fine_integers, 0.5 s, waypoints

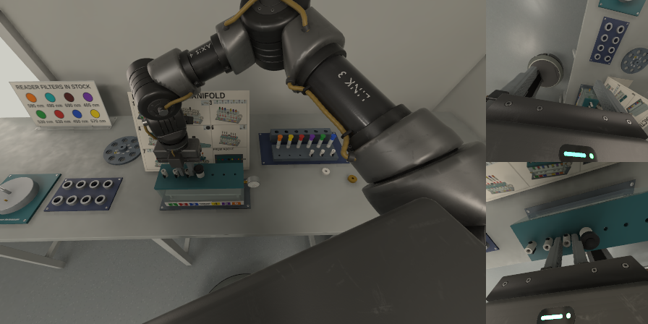R 492 14 152, 0 0 -100, -34 -94 -1, 19. L 420 420 380, -1 0 -100, 92 -39 0, 110. Base. Head -21 52. Camera 121 -27 621, 57 -22 -79, -36 -93 0
49186,1358,15161,-30897,5419,-40,1896,42042,41994,38014,26174,17369,-110,11000,0,0,0,-3703,9065

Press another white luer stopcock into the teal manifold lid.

51272,-5263,19407,-30905,5406,-45,2296,42022,41975,38027,26175,17371,-103,11000,5,0,3,-3686,9058
